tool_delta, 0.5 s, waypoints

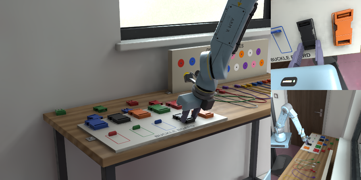R 173 334 989, -24 90 37, 83 0 55, 33. Base. Camera 1160, -1 24 97, 100 3 0

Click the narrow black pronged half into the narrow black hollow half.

R498500499500501500490
